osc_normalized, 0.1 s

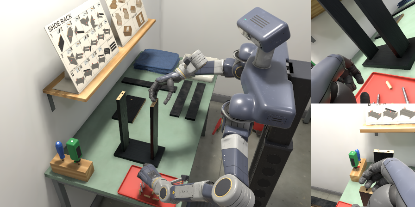R 403 122 391, 4 70 -71, 100 -1 4, 40, tips 15 20 124, 21 74 125, 4 74 126, -15 74 123, -30 77 109. L 402 289 74, 35 -30 -89, -68 57 -46, 7, tips 18 -31 106, 18 -63 108, 6 -43 74, -10 -40 66, -21 -39 60. Base. Camera 138 1000 1093, 24 -75 -62, -95 -31 0

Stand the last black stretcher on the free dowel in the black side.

[0.031, -0.011, 0.035, -0.006, -0.002, 0.043, 0.18, 0.000, 0.000, 0.000, 0.000, 0.000, 0.000, 0.000, 0.000, 0.000, -0.008, -0.001, -0.006, -0.006, -0.001, 0.002, 0.003, 0.000, -0.001, 0.000, 0.000, 0.000, 0.84, 0.000, 0.000, 0.000, 0.000, 0.000, 0.000, 0.000, 0.000, 0.000, 0.000, 0.000, 0.000, 0.000, 0.000, 0.000, 0.000, 0.000, 0.000]
